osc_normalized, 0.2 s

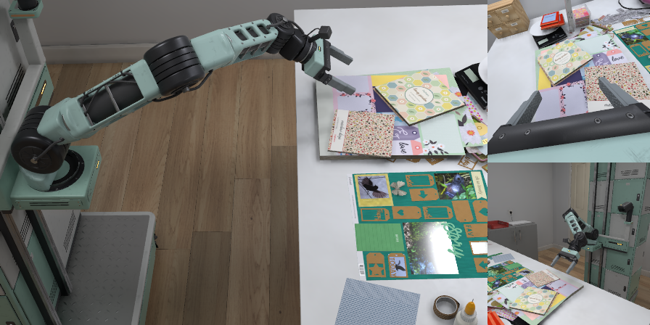R 931 135 112, 82 -1 -57, -1 -100 0, 110. Camera 784 -1249 1220, -7 70 -71, 100 4 -6

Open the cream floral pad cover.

[0.089, -0.038, -0.077, 0.000, 0.000, 0.000, -0.27]
